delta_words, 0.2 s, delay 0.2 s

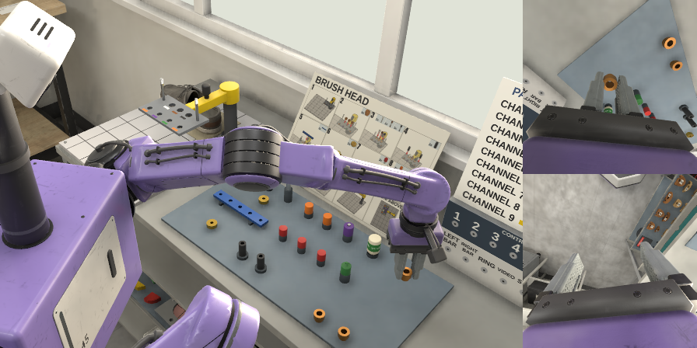R -44 667 342, 0 100 0, 20 0 98, 94. L 295 859 797, 1 100 0, -100 1 0, 22. Base. Camera 1001, 0 61 79, 100 0 0

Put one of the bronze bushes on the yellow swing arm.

R right 1 away 1 L down 1 away 3 tipaway 0 close 22 B499500581
